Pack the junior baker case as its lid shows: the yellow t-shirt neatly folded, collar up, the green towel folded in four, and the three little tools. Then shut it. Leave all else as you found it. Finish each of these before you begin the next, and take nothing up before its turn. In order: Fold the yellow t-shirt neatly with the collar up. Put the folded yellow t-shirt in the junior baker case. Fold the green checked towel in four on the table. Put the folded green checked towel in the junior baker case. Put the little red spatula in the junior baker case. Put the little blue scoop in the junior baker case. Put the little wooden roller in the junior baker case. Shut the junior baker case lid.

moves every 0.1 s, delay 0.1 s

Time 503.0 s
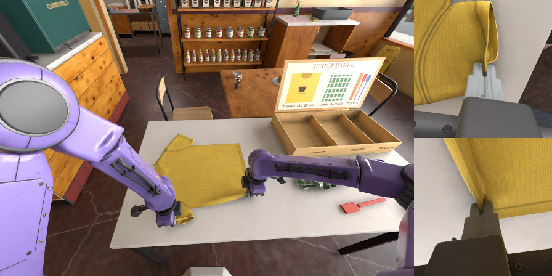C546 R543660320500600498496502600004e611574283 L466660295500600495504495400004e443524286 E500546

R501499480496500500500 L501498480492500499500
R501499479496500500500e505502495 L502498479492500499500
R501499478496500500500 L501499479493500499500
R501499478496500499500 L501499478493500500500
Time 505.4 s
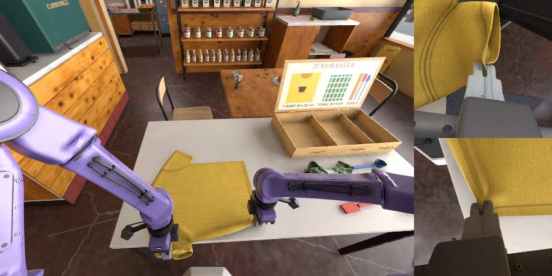C546 R544657294501598479496521598004e617573277 L467652272502594465504465407003e427526287 E500546

R500494506495500500500 L499481519497500500500
R500495506494500499500 L499482521497500500500
R500496507494500499500 L499483522496500500500
R499496507494500499500 L498483523496500500500
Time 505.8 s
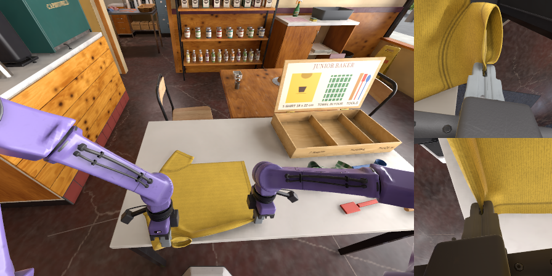C546 R544655296501596472496528596004e615572280 L467645279502592462504462408003e420526285 E500546

R500496507494500500500 L498484524496500500500
R500496507493500500500 L499485524496500500500
R500497507493500500500 L499486525496500500500
R499498507493500499500 L499488525496500500500
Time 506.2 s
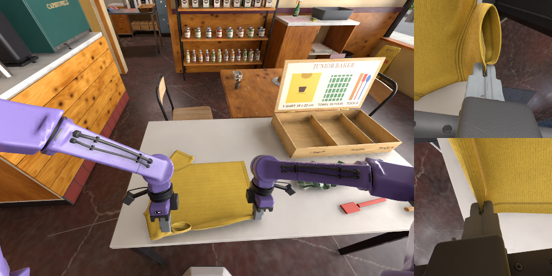C546 R544654299501594465496535593004e612572282 L466640288502590457504457410003e417527285 E500546

R499498507493500499500 L498491526496500500500
R499499507493500500500 L498495526496500499500
R500499507494500500500 L498499526496500499500
R500501507494500500500e494505506 L498503526495500500500
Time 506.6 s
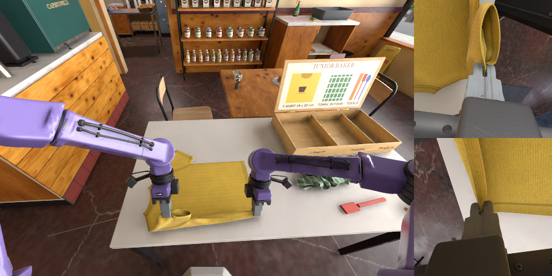C546 R543653301502590457496543590004e609572285 L466637297503588453504453412003e416530287 E500546

R500501507494500499500 L498506526495500500500
R500502507494500500500 L498509526495500500500
R499502507494500500500 L498511526496500500500
R499503506494501500500 L498513525496500500500
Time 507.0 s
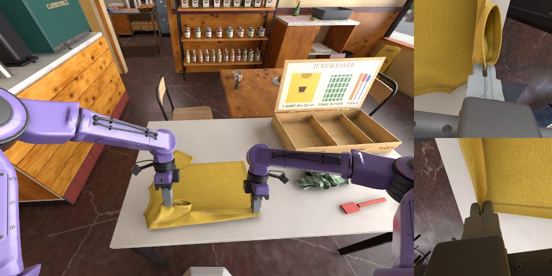C546 R543654304502587450496550587004e606573288 L465640307503585447504447415003e419537293 E500546

R499503506494500499500 L499514524496500500500
R500504506494500499500 L499514523495500500500
R500504505494500499500 L499515521495500500500
R500504504494500500500 L499517520496500500500
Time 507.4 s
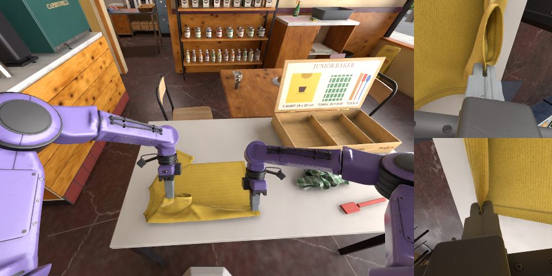C546 R543655306503583445496555583004e603574290 L465644314503582443504443418003e421543297 E500546

R500504504495500500500 L499519519496500500500
R500504504495500500500 L499520518497500499500
R500505504495500500500 L499521516497500499500
R500505503495500500500 L499521514497500500500
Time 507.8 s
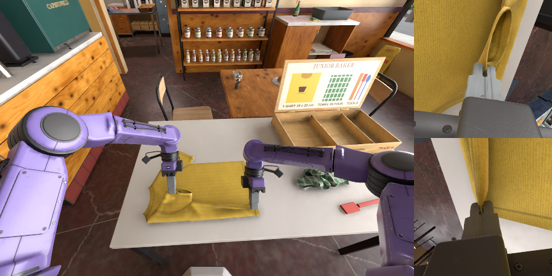C546 R543657307502579439496561579004e599576293 L464652322503579438503438421003e426555303 E500546

R500504502 L499518511497500500500
R500503502498500499500 L500514508498500500500
hold
R500500500499500500500 L500503501
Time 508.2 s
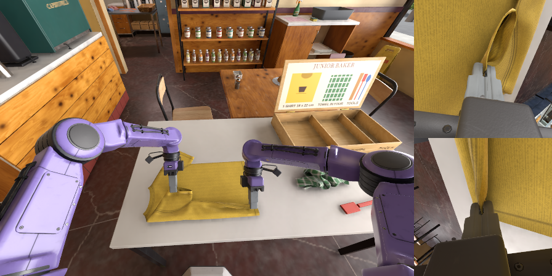C546 R543658308503577436497564577004e597577294 L464658325503577436503436423003e429562305 E500546

hold
R500500500
hold
R500500500500500500520 L500500500500500500521
hold
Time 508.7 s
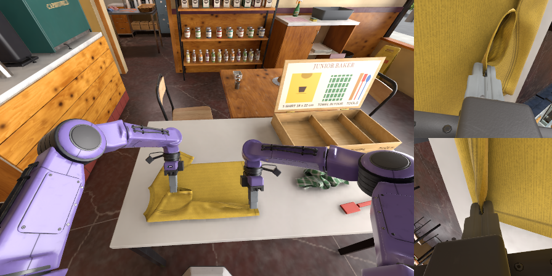C546 R543658308503577436496564577004e597577294 L464658325503577436503436423003e429562305 E500546

hold
hold
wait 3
R500499503 L500498503
R499498508 L499497508
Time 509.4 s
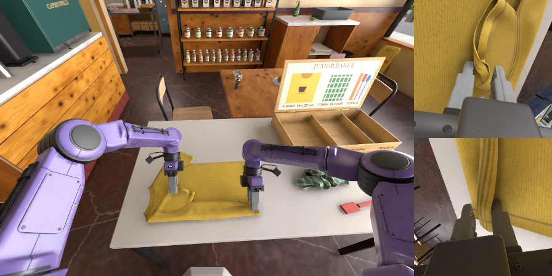C546 R543658308503577436496564577024e597577294 L464658325503577436503436423024e429562305 E500546

R499497513502500500500 L499496514501500500500
R499496517503500500500 L499497518503500500500
R499496521504500500500e493500504 L499497522504500500500
R499497523504500500500e491502505 L499496524504500500500
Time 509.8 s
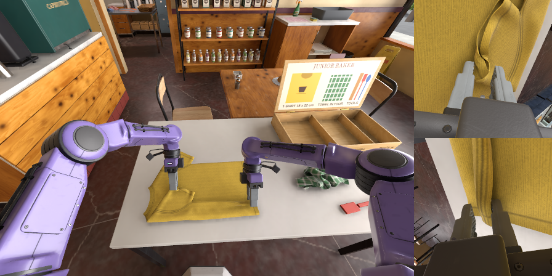C546 R543657313503578438496562578024e595576295 L464657330503578438503438422024e431564305 E500546

R498497523505500500500e493501504 L499496525505500501500e505508501
R499496523506500500500 L499495524506500501500
R499494523509500500500 L499494523509500501500
R499490523511500501500 L498490523511500500500
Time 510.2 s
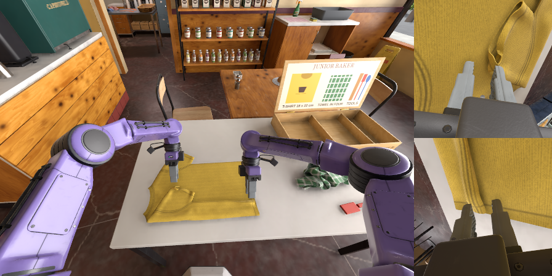C546 R543655321503582443496558582024e593576297 L464655339503582443504443418024e432565305 E500546

R498488522512500501500 L498489521512500500500
R498487522512500501500 L498488520512500501500
R498486521512500500500 L498487519512500501500
R499486519511500500500 L499486518511500501500
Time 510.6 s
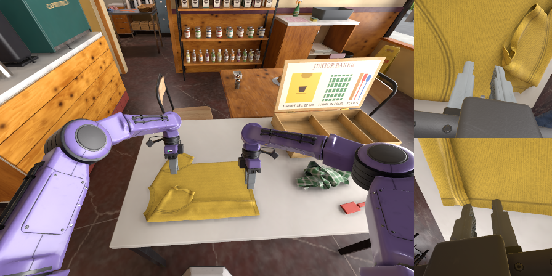C546 R542651330502589455496545589024e594572296 L463651347502589455504455411024e432560305 E500546

R499487515509500501500e505494497 L499488515509500500500
R499490511507500501500e505497497 L499490511507500500500
R499494507e503499498 L500494506504500500500
R499497503502500500500
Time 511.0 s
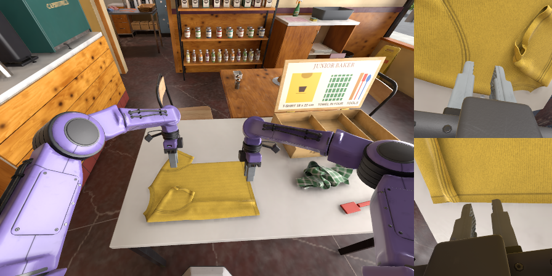C546 R542647335501594465496535594024e595570295 L463647352502594465504465406024e431556304 E500546

R500499501
hold
hold
R500500506503500500514 L499500506503500500514
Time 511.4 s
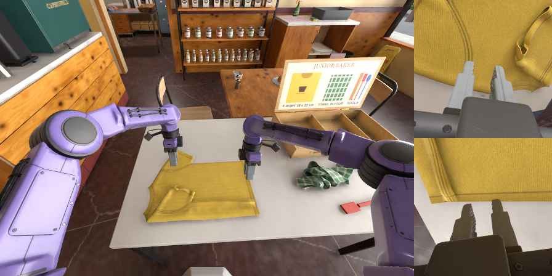C546 R542646335501594466496534594024e595570295 L463646352502594466504466406024e431555303 E500546

R499500513505500500500 L499500513506500500500
R498501521509500500500 L499501521509500501500
R497502527511500501500 L499502527511500501500
R497503531514500501500 L498503531513500501500
